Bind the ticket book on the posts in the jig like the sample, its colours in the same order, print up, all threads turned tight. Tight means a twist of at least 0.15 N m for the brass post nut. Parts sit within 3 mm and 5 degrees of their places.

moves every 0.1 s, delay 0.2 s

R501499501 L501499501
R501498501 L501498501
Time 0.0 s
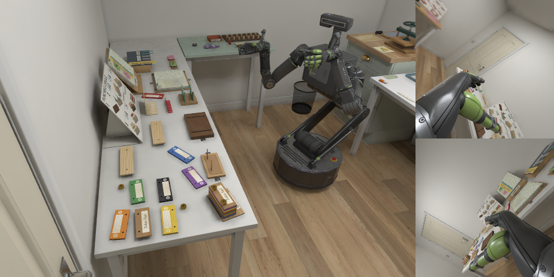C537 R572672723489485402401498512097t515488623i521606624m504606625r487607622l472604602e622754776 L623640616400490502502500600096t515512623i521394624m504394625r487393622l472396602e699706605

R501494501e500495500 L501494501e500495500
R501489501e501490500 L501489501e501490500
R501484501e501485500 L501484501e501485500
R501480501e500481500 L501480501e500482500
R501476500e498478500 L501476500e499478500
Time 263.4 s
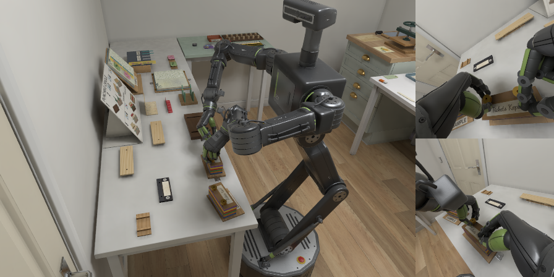C537 R510704527543571443420500440000t515542624i523551626m506551625r490541561l479540555e528642637 L509711503500600500587500549016t515469624i524438626m506438625r490458557l478459552e533639442

hold
hold
R502499499
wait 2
R502505499
R503511500
R502511500
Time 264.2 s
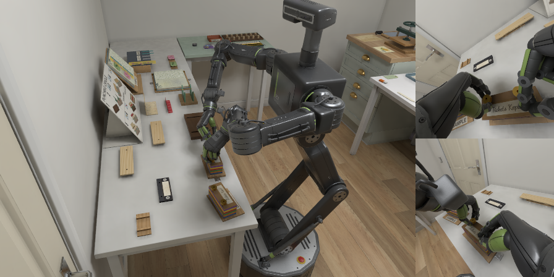C537 R510704527543571443420500440000t515542624i523551626m506551625r490541561l479540555e528642637 L509711503500600500587500549016t515469624i524438626m506438625r490458557l478459552e533639442

R501508499
R502507498
R502507499501500500500
R501507499
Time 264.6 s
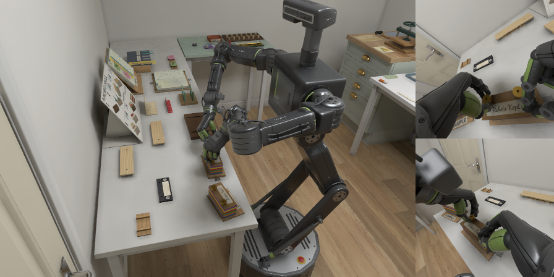C537 R511709527543571443420500440000t515542624i523551626m506551625r490541561l479540555e528645636 L509711503500600500587500549016t515469624i524438626m506438625r490458557l478459552e533639442

R501507500
R502511501 Lt500493498i498506498m500504498
R502514501
R502514502t500505499
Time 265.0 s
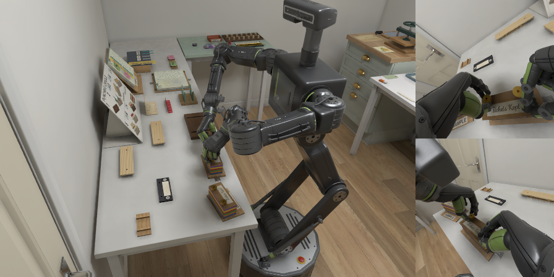C537 R510711527542570443420499440000t515541624i523551625m506548623r490541561l479540555e527646636 L509711503500600500587500549016t515469624i524438626m506438625r490458557l478459552e533639442

hold
Rt500505498
hold
Rm500502503
R503513503t500504499
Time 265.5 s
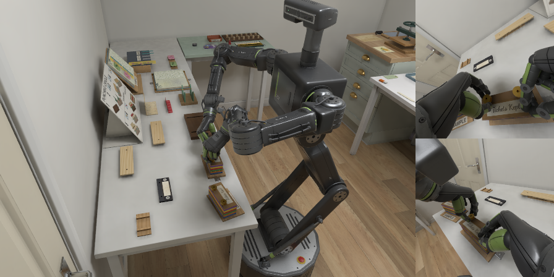C537 R510711527542570443420498440000t515541624i523551625m506547622r490541561l479540555e527646635 L509711503500600500587500549016t515469624i523438626m506438625r490458557l478459552e533639442

hold
L501499499500504500500
L501499499500523500500e508488483
L500500499500543499500
Rm499503503 L500500499500554499500e524478461
L500499499500556499500
